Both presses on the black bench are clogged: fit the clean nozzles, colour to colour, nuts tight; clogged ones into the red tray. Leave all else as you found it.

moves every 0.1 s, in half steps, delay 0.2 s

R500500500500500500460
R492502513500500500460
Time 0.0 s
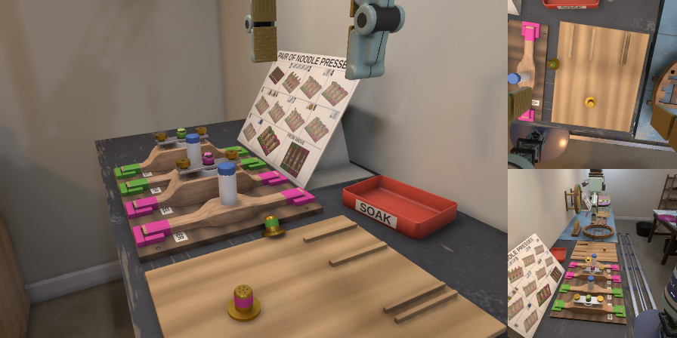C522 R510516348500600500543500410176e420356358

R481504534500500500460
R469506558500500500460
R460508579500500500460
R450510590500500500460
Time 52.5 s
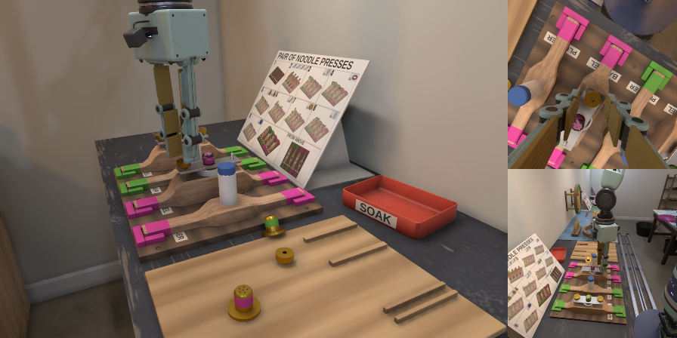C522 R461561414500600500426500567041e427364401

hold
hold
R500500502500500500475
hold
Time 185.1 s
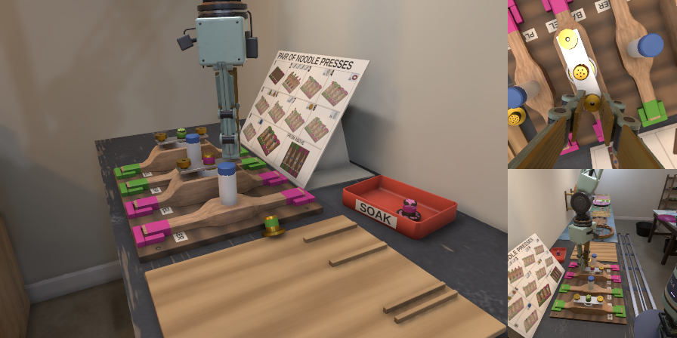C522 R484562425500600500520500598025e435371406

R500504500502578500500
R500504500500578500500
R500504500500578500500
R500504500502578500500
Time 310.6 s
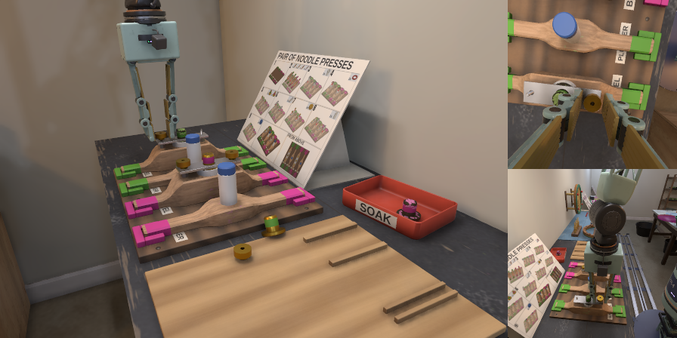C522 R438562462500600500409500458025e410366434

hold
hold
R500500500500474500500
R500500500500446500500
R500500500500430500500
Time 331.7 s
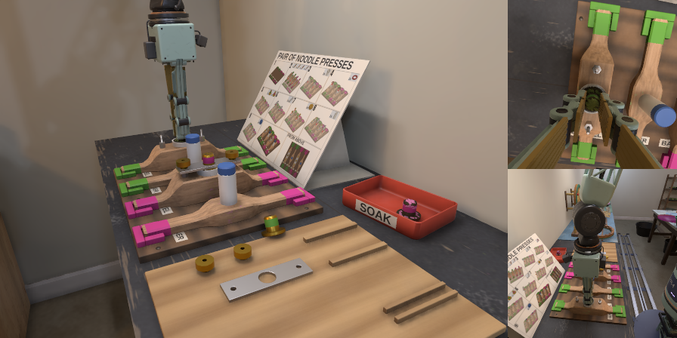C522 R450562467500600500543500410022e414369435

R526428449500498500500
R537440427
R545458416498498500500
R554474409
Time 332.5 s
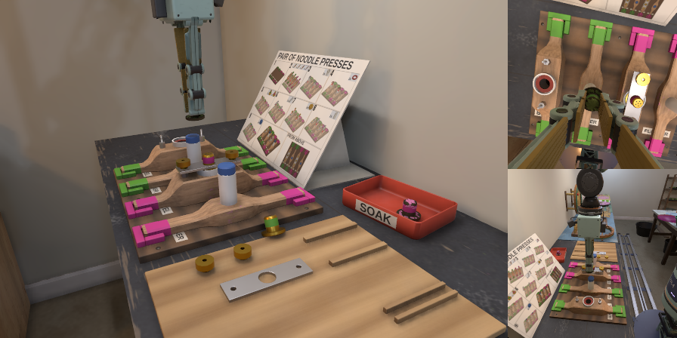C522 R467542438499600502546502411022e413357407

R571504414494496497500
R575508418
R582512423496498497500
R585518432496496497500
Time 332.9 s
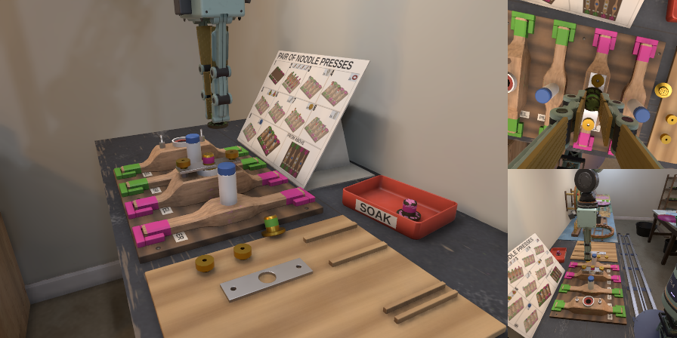C522 R482543419499600502548502412022e422360396

R588520438496496497500
R593524447497496495500
R598526454
R602528465497498495500
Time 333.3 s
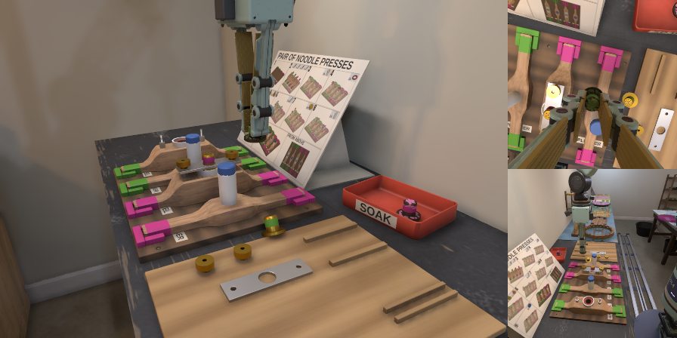C522 R501547406498600502550502414022e435367389

R603532475497496495500
R605536487
R606538497499496494500
R604540507
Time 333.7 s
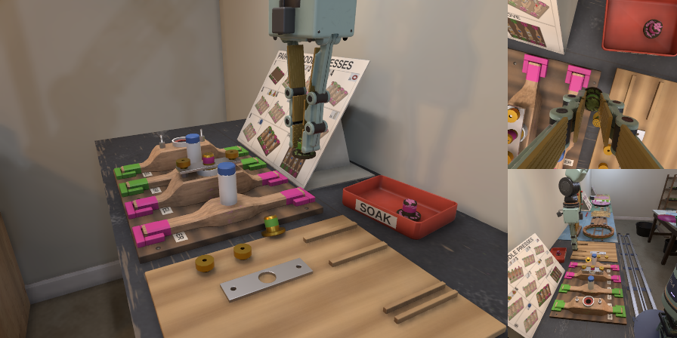C522 R523553400498600500552502415022e450379386

R603542515499496494500
R599544525
R591546530501498494500
R569544526501498494500
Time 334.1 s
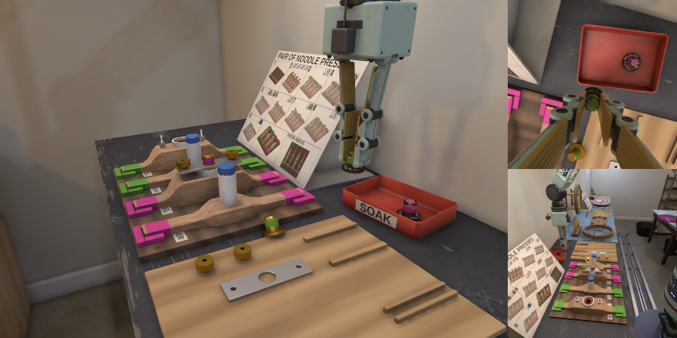C522 R546561403498600500554501416022e464394389

R546540519501498494500
R523524511
R507510505
hold
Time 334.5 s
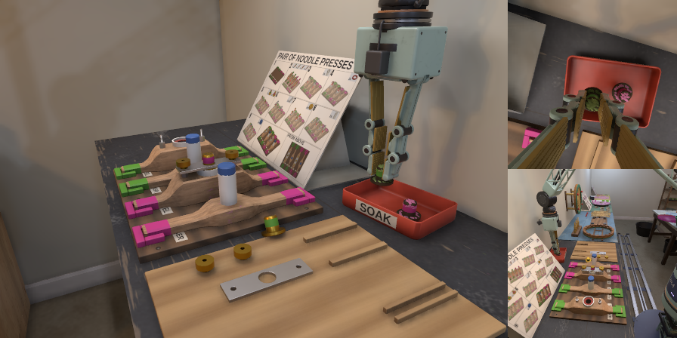C522 R557569407499600500555500417022e472405391

hold
hold
hold
R502516498
R505534497
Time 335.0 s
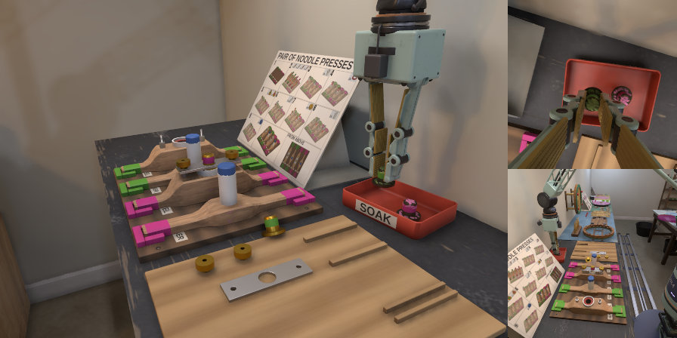C522 R557569407500600500555500417022e471404391

R503546496
R500542498
R500532500
R500522500
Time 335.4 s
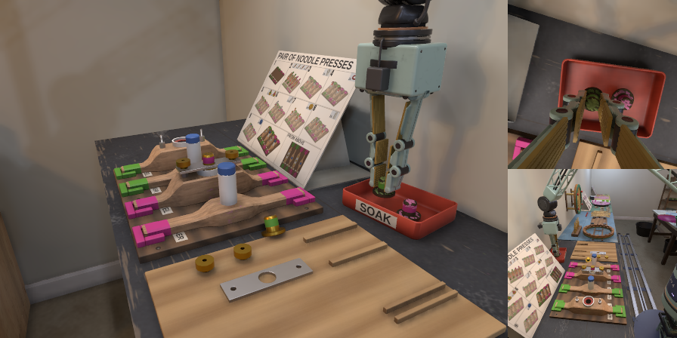C522 R557577407499600500555500417022e475410392

R500508500
R500502500
hold
hold
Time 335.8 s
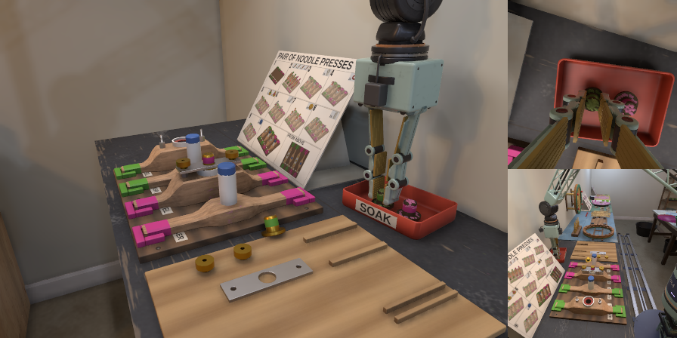C522 R557581407500600500555500417022e476412392

R500502500500500500519
hold
hold
hold
hold
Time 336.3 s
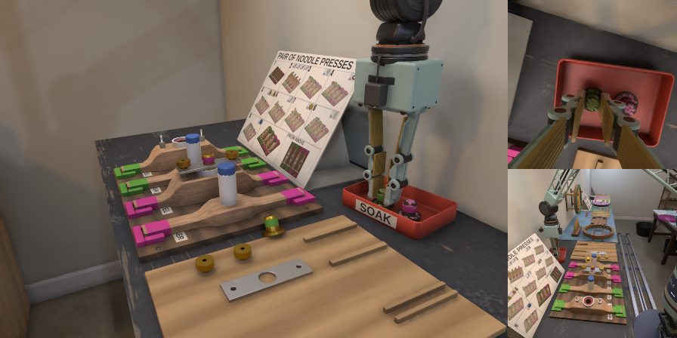C522 R557581407500600500555500417038e476412392

hold
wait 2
R500476500
R496452497500498500500
R487432478496488499500
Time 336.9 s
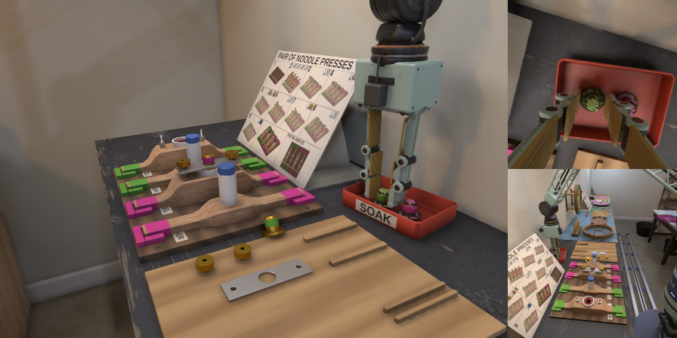C522 R557579407500600500555500417041e475411392

R476432456492474499500
R460436442488456498500
R445444437482440499500
R429456445478432501500
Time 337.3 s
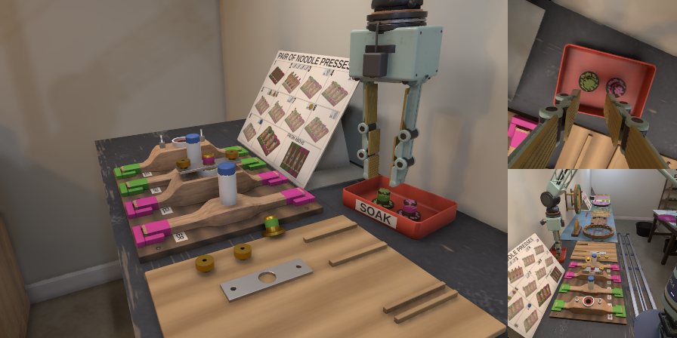C522 R552565399503600496571495429041e467397388

R418462455475430504500
R410468466473430508500
R406476478470430510500
R402484492470432512500
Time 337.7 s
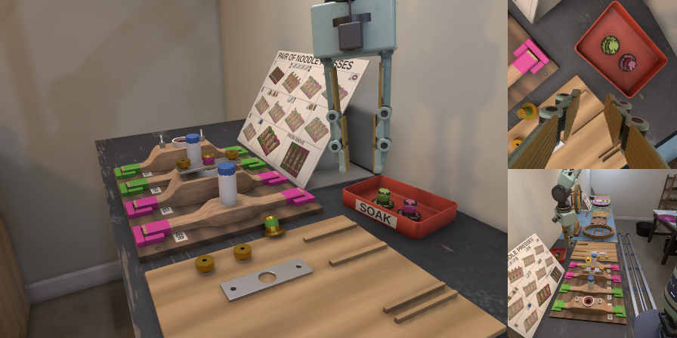C522 R535556388509598483596487476041e453382389

R399494499469432516500
R398506505469434518500
R403520510469440518500
R419544512475454517500
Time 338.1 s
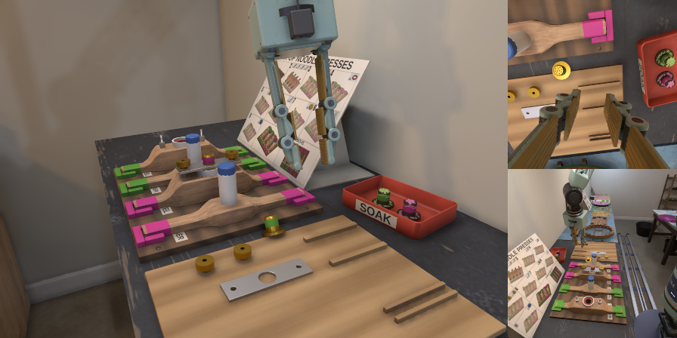C522 R513554388514594469595495530041e442374397

R442566512482468513500
R469570505490484511500
R490558502497496506500
R498534500
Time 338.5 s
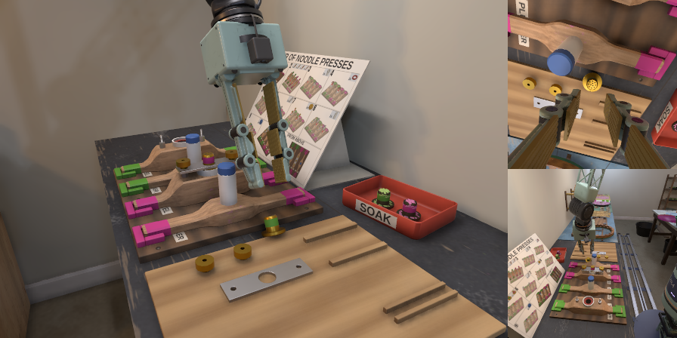C522 R500566390517590460584508554041e445380408

hold
hold
hold
R503522490503502496500
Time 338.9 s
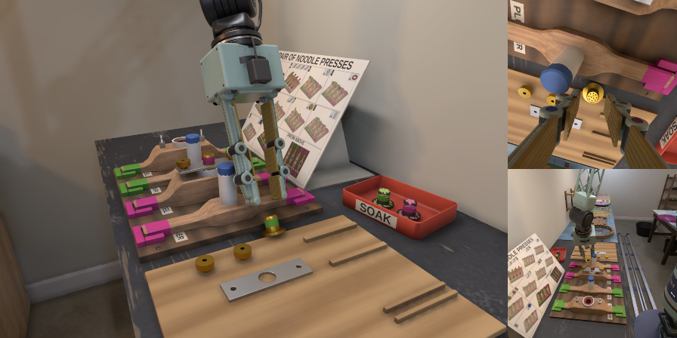C522 R499570390516590460584509554041e448383409

R507540481505504495500
R507544481505504497500
R504532486
R503516494502500498500
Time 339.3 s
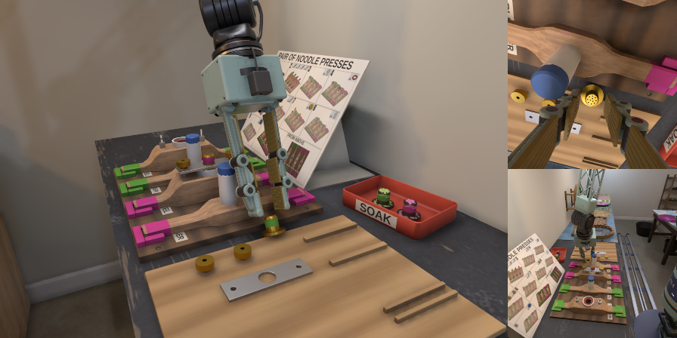C522 R501577387516591462585506552041e453388407

R500506498
hold
R500500500500500500473
R500502500500500500500
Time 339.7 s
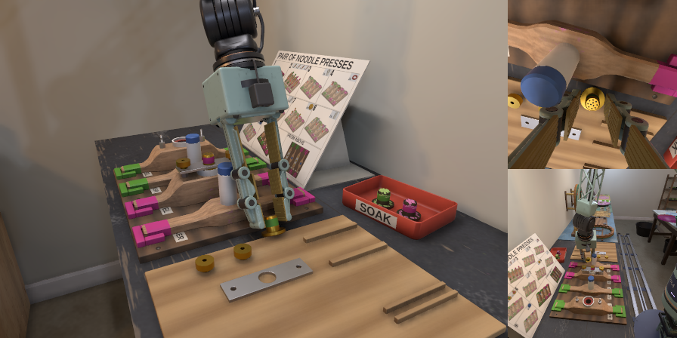C522 R501579386517591463585505552041e455389407

R500500500
hold
hold
hold
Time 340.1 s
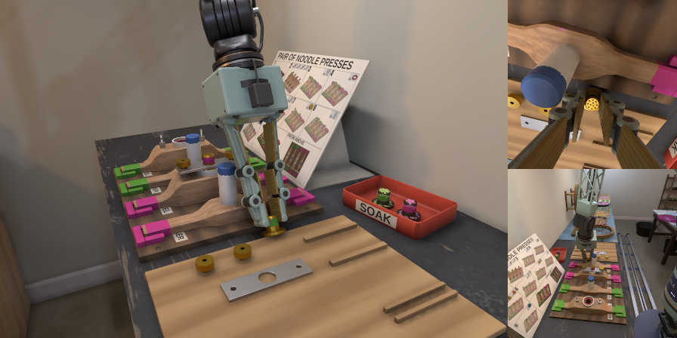C522 R501579386517591463585505552022e455389407

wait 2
R500476500
R500448500500502498500
R495420503504510499500
R495406509507516497500
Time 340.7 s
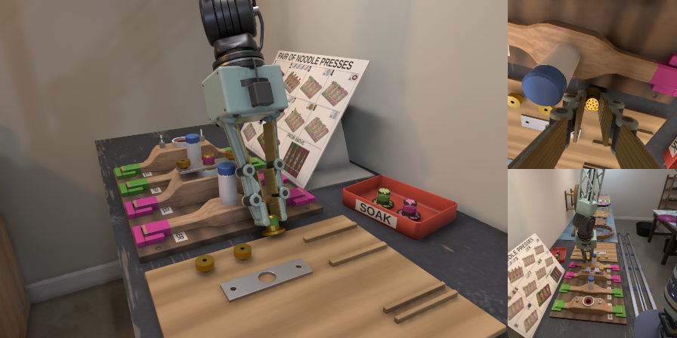C522 R501576386517591463585505552022e451385405

R489398517509524495500
R486398524511530494500
R481402532513534494500
R476406539515534496500
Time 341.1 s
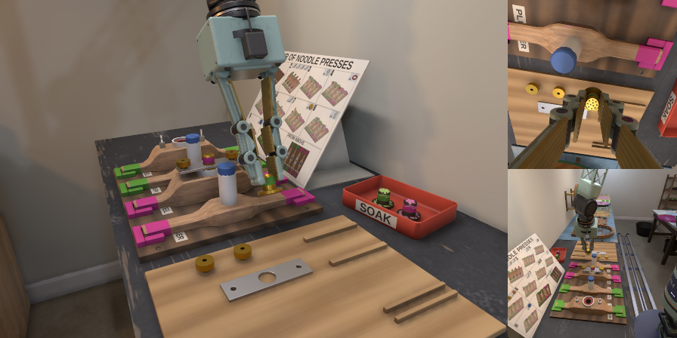C522 R499555389517593466592498540022e434369400

R468412550515534496500
R465418556513536496500
R462424563512536498500
R459430571514534498500
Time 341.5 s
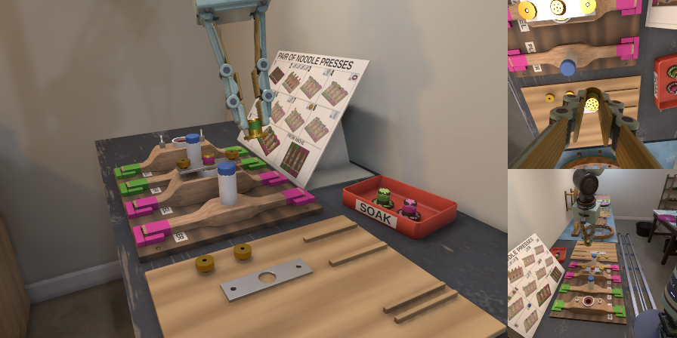C522 R493535398515595472598489514022e416356397

R454440576514534498500
R450448580514536500500
R447460583514536500500
R447468587514536500500
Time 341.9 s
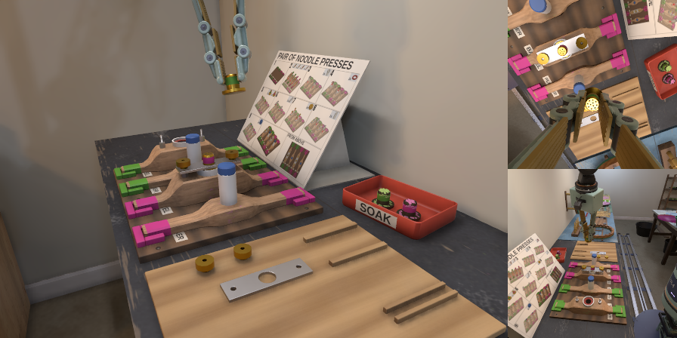C522 R483520414512597477598485487022e401350398

R446480591514536500500
R444490593514536502500
R442506592514534502500
R442520591514534502500
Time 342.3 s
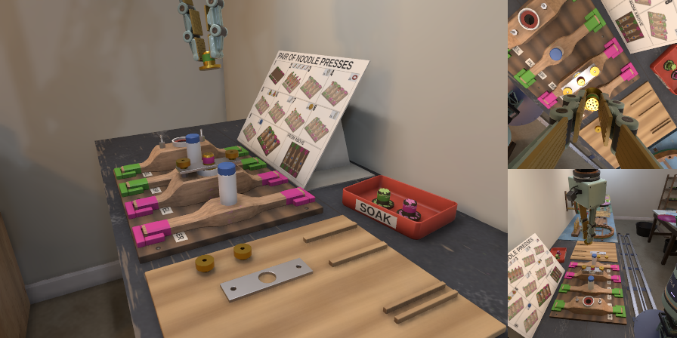C522 R472514433509598483590484460022e393347402

R447536587516536504500
R450548581516536504500
R455564572516536504500
R460578563514536504500
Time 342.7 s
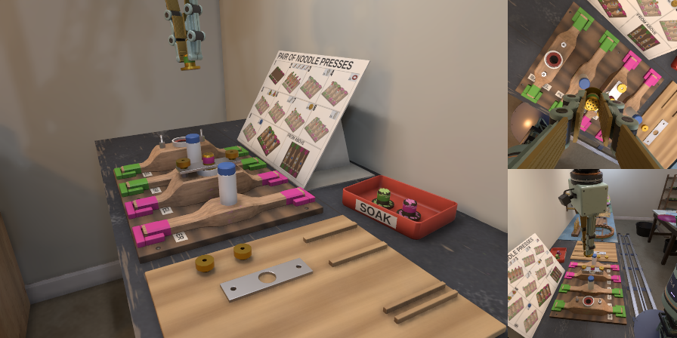C522 R460519452506599488576488436022e393350411

R470590550514536504500
R476596539514534504500
R482600526514530502500
R489600517512524502500
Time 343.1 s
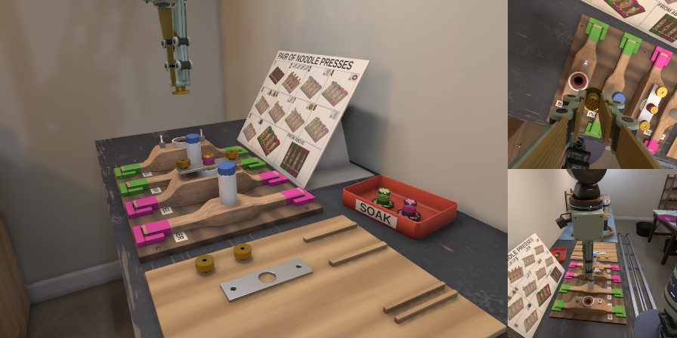C522 R452536464502600494556494417022e401358424

R495584507508514501500
R498560502504506501500
R498532500
hold
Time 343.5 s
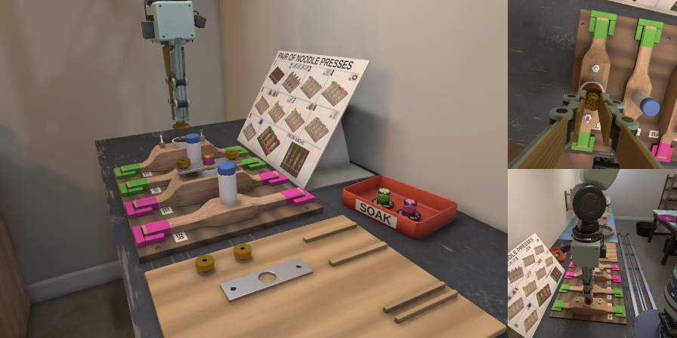C522 R450556468500600500543500410022e412367433

hold
hold
R500508498
R500516498
